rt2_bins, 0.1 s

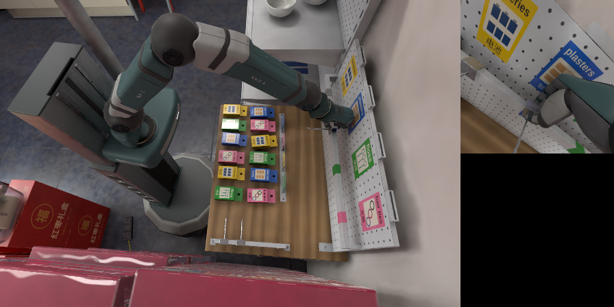R 710 153 258, 10 7 -99, 98 14 11, 8, tips 16 30 124, 16 60 126, 7 44 63. Base. Camera 508 -317 981, -16 38 -91, 97 22 -7

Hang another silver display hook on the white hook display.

0 128 128 126 128 127 129 255 128 128 128 128 128 128 128 128 128 128 128 128
